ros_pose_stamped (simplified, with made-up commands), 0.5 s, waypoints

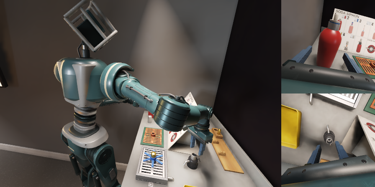R 216 -574 111, 0 -1 -100, 57 82 -1, 46. L 546 -81 110, 41 -90 -17, -91 -41 -1, 102. Base. Camera -394 -625 573, 79 52 -31, 56 -83 4
right_pose: {position: {x: 0.2161, y: -0.5745, z: 0.1113}, orientation: {x: 0.300, y: 0.954, z: -0.005, w: 0.001}}
right_gripper: {position: 0.0464}
left_pose: {position: {x: 0.5462, y: -0.0815, z: 0.1097}, orientation: {x: 0.642, y: -0.418, z: 0.542, w: 0.346}}
left_gripper: {position: 0.1020}
base: {forward: 0.0000, left: 0.0000, turn_left: 0.000}

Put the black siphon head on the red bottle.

right_pose: {position: {x: 0.2185, y: -0.5696, z: 0.0691}, orientation: {x: 0.300, y: 0.954, z: -0.005, w: 0.001}}
left_pose: {position: {x: 0.5692, y: -0.1308, z: 0.0996}, orientation: {x: 0.643, y: -0.417, z: 0.542, w: 0.345}}
base: {forward: 0.0002, left: -0.0001, turn_left: 0.000}
